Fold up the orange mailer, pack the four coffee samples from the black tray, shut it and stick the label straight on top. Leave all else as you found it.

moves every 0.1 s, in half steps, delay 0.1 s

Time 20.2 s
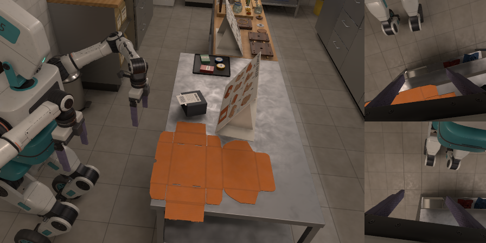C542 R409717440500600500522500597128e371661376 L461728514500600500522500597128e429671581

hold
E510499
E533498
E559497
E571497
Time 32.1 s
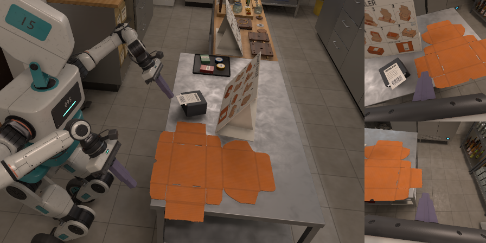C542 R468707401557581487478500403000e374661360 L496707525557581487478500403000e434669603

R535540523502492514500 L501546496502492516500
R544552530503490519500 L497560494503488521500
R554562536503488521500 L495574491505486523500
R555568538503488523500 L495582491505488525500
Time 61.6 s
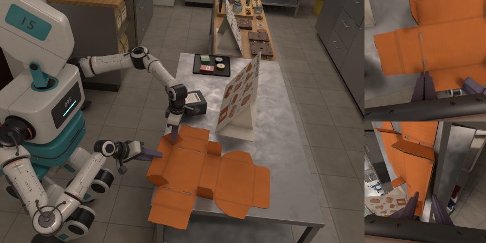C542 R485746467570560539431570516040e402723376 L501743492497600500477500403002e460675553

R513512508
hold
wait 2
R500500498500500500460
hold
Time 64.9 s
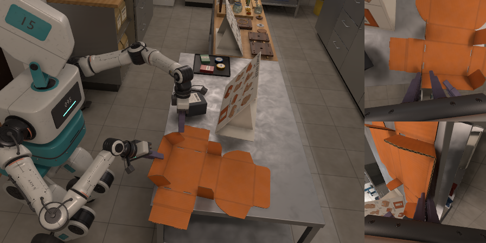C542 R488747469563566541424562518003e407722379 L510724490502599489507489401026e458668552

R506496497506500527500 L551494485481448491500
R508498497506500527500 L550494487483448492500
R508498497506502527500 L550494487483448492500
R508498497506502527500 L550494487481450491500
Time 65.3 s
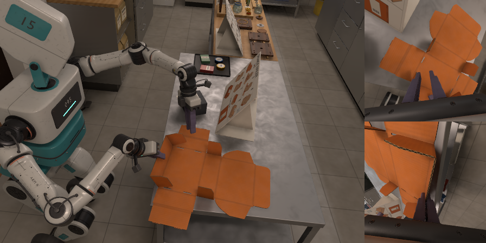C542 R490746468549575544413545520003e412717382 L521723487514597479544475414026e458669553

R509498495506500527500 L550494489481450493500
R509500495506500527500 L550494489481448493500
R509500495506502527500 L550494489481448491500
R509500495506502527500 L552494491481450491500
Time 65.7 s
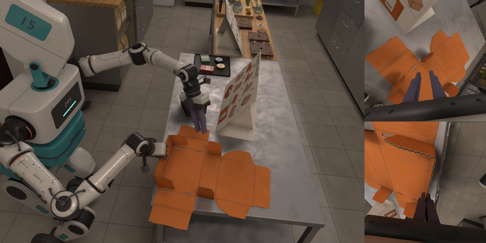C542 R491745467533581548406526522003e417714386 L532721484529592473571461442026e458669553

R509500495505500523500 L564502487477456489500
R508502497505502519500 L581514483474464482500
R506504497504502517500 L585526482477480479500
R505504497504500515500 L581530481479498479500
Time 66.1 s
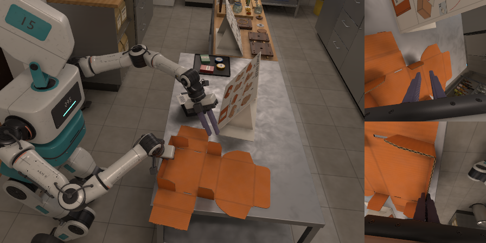C542 R493745467518584552403508522003e421711392 L546722481546584471581447476026e459672551

R505506497503500510500 L563528485484506482500
R503508496501502506500 L544520492490506484500
R503508496501502504500 L523510495
hold
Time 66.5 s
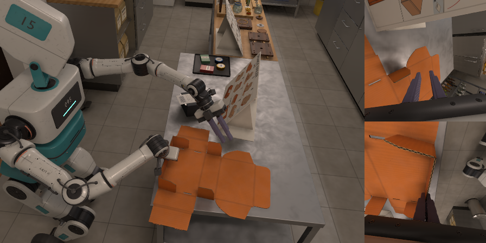C542 R494745466512584553402500522003e423710395 L560727478556573461573434483026e461681548

L502502498
hold
L500502500500500500474
L502508498
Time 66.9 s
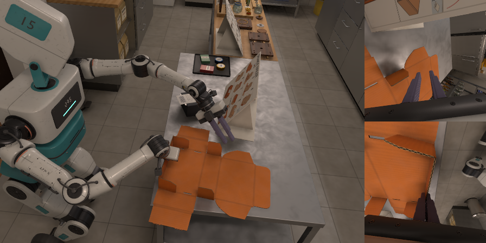C542 R494745466511584553403499522003e424709395 L561728478557572460572433483026e461681548

L504518499
L506532499
L510544499
L504548501
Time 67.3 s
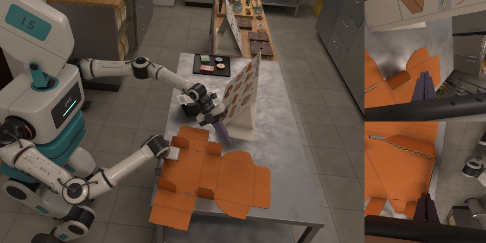C542 R494745466511584553403499522003e424709395 L562733478557572460572433483000e461684547

L494542503
L485524504
L481502503502498502500e499482518
L475484507505496507500
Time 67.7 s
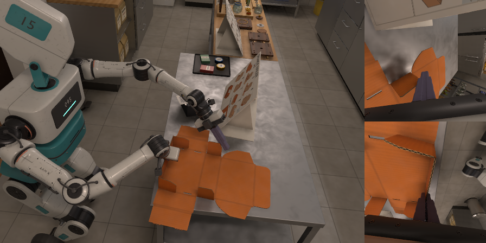C542 R494745466511584553403499522003e424709395 L560740478557572461573433483000e461687549

L465476507509494511500
L458474510512494514500
L450474513516494518500
L446480513517492521500
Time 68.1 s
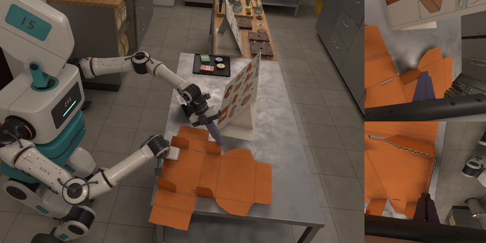C542 R494745466511584554402498522003e424709395 L552735480553579469578441482000e461679551

L444486510517492521500
L446496511517494523500
L450504509517496523500
L456512508519496523500
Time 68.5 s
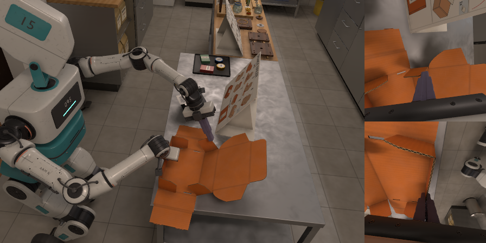C542 R493745466510584554402498521003e424709395 L541731483542589482587455480000e459672549

L460518509521496525500
L462524509516496529500
L464530509512498532500
L462532509508500529500
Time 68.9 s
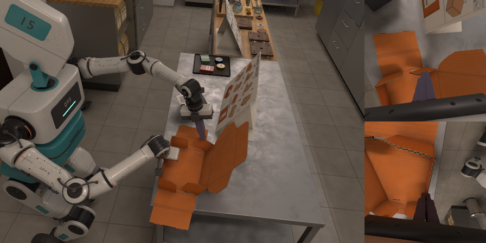C542 R493745466510584554402498521003e424709395 L532733485525597494594475478000e459672539

L461534507507500525500
L471530506503500519500
hold
hold
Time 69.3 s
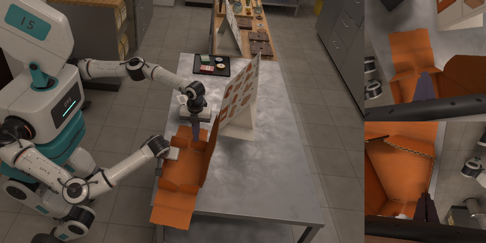C542 R493745466510584554402498521003e424709395 L525737487509600498597491478000e458675531

L502514498
L502514498500502500534
L496514501500502502500
L485516504501500504500
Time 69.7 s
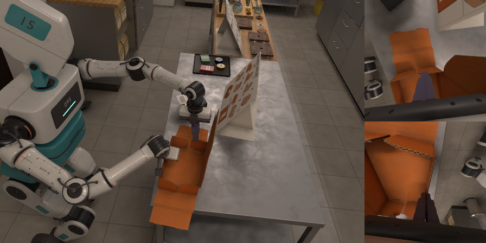C542 R493745466510584554402498521003e424709395 L525737487509600498597491477000e458675531

L477516505
L477518507500500502500
L485524504
L496524501
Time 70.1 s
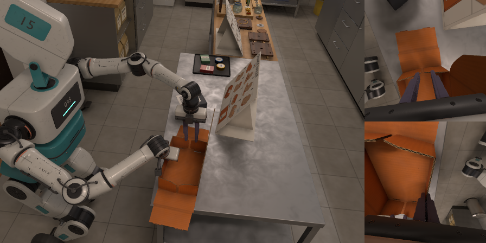C542 R494745466511584554402499522003e423710395 L520738488508600498597492478034e459674538

L498526500
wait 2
R502502500500500500500
L498524500
hold
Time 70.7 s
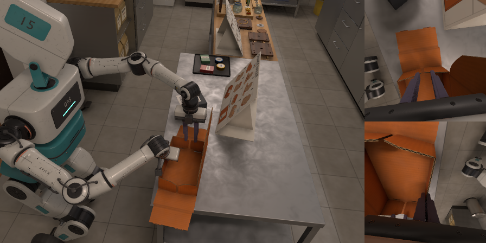C542 R494745466511584554402499521003e424709395 L520738488508600498597491478033e459674540

hold
R502502500500500500540
R502502500500500500540
R502502500500500502540
R502502498500502502540
R502502500500500500521
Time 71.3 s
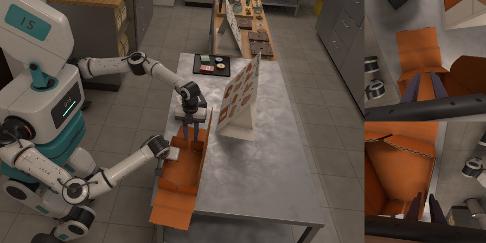C542 R494745466510584554402498521034e424709395 L520738488508600498597491478033e459674540

R502502500
hold
hold
hold
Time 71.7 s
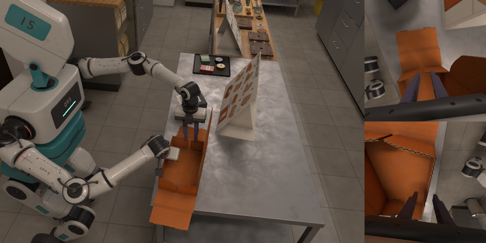C542 R494745466510584554402498521055e424709395 L520738488508600498597491478033e459674540

hold
R502500498500502500500
R502488498
R503472496
R501448494498500500500
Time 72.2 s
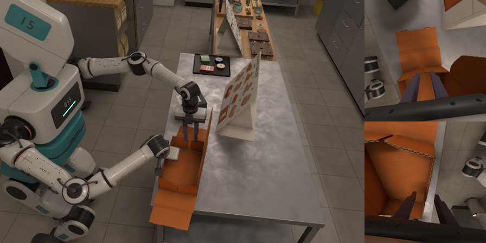C542 R494744466511584554402499522055e424709395 L520738488508600498597491478033e459674540

R502432484496494497500
R501444452487476492500
R502470415480460487500
R504486398476454484500
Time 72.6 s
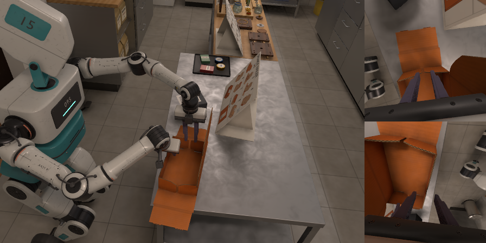C542 R494731461510586550401503514055e425701395 L520738488508600498597491478033e459674540

R505494396474450484500
R505496394472450484500
R505496392472450484500
R505496392474450482500
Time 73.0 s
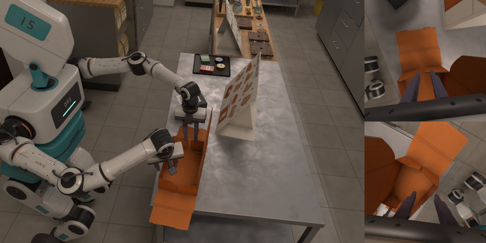C542 R494728437505593535404514475055e424692392 L520738488508600498597491478033e459674540

R507496392474450482500
R509494392472450482500
R509494392472450484500
R507504394472450484500
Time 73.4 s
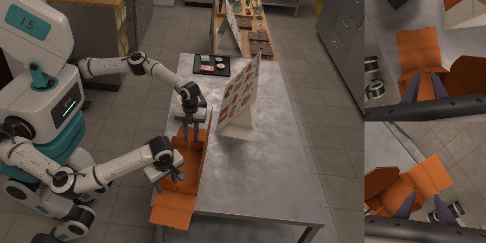C542 R495727413508598518423518438055e421687387 L520738488508600498597491478033e459674540

R506516398472450482500
R505540410474452482500
R500564425478458485500
R496576441481464489500
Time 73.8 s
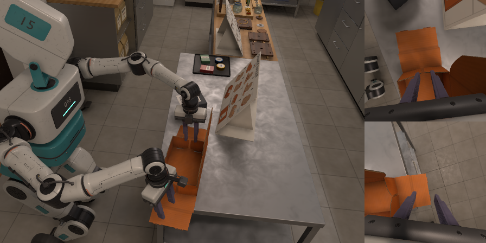C542 R496729393515599504450511414055e415687378 L520738488508600498597491478033e459674540

R496570455485470492500
R498554469489480492500
R499534480493488495500
R499516490
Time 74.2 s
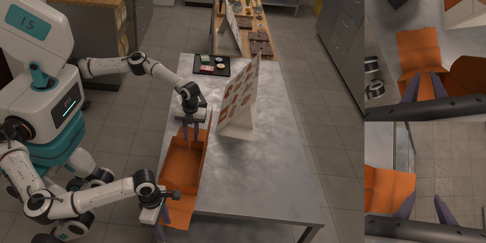C542 R495745380524597495476501403055e407695371 L520738488508600498597491478033e459674540

R502506498500498500500
hold
hold
hold
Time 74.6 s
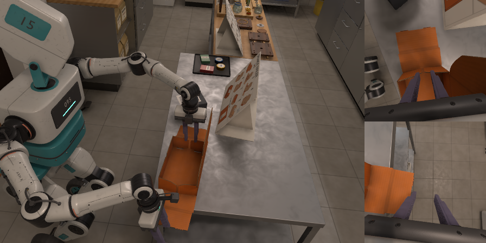C542 R495747379525597495479500402055e405696370 L520738488508600498597491478033e459674540

hold
hold
R504504501
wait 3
R500514500
R500528500
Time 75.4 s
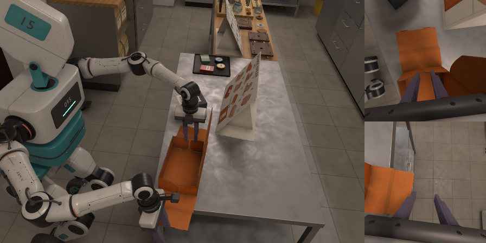C542 R495747379525597495479500402055e406696370 L520738488508600498597491478033e459674540

R502536502
R503534506
R502522512
R504508515
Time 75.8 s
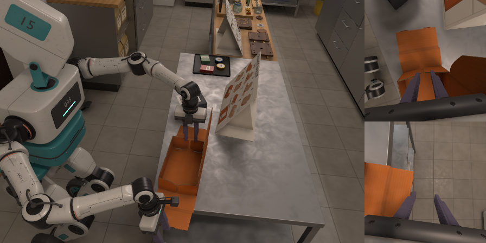C542 R495754380525597495479500402055e405699370 L520738488508600498597491478033e459674540

R506502515
R504500513
R505500511
L498524500
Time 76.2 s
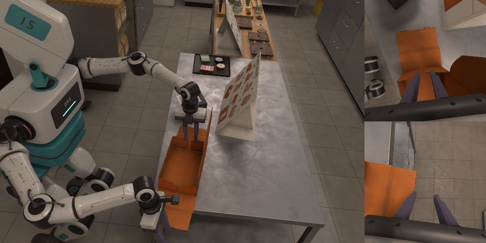C542 R495754382525597494478499402054e406699370 L520738488508600498597492478033e459674540

R505494509504500499500
R505484511506500499500
R504470513512500498500
R506462517519498497500
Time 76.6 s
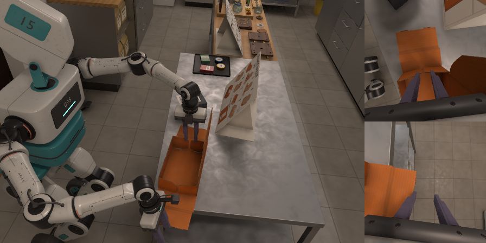C542 R495753382525597495478500402054e406699370 L520738488508600498597491478033e459674540

R507452523523498495500
R510442532523500493500
R511438540523500495500
R512442544521500497500
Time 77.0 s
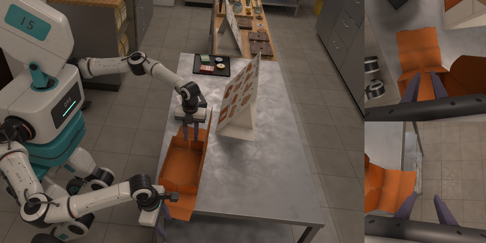C542 R496742386529595509479515404054e405696369 L520738488508600498597491478032e459674540

R514452546515500496500
R512462544510500497500
R508478527506500499500
R503496506
